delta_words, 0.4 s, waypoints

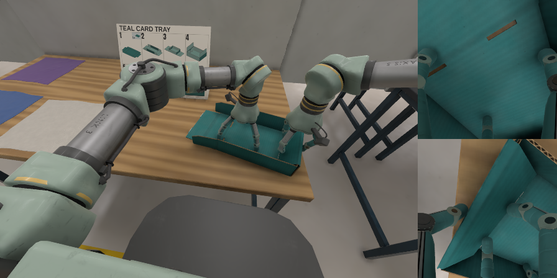R 272 426 355, 0 100 0, -91 0 42, 61, tips 0 -39 147, 34 20 147, -33 19 147. L 121 460 433, 0 100 0, 43 0 90, 142, tips 0 82 147, 71 -41 146, -71 -41 147. Base. Head 10 48. Camera 1274, 0 75 66, 100 0 0

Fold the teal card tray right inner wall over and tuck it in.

R right 4 down 12 tipaway 0 close 50t500524492i472484488m528483488 L left 2 down 12 close 8t500498501i495504503m507503503
